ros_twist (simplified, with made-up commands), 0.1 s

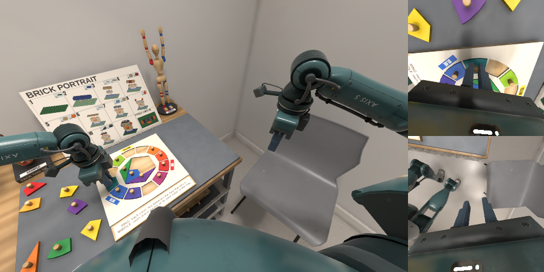R 352 -291 205, 0 0 -100, 71 -70 -1, 28. L 445 238 52, 0 1 -100, 99 11 0, 11. Base. Camera 108 -20 534, 69 -17 -71, -24 -97 0

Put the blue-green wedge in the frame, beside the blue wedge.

right_twist: {linear: {x: 0.000, y: 0.000, z: 0.000}, angular: {x: 0.00, y: 0.00, z: 0.00}}
right_gripper: {position: 0.028}
left_twist: {linear: {x: -0.004, y: -0.006, z: 0.003}, angular: {x: 0.00, y: 0.00, z: 0.00}}
left_gripper: {position: 0.021}
cmd_vel: {linear: {x: 0.000, y: 0.000}, angular: {z: 0.00}}
